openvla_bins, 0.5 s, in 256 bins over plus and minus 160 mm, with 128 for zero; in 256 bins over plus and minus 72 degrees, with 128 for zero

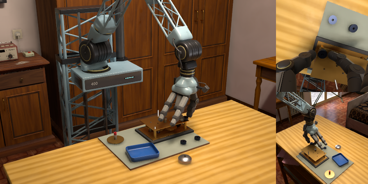R 203 96 1476, 1 94 35, -71 26 -66, 28, tips 0 -27 176, 30 123 159, 0 25 178, -30 124 157. Camera 699, -1 -94 -35

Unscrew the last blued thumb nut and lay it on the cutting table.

128 128 128 128 123 126 9 128 132 127 128 128 128 128 121 127 128 128 128
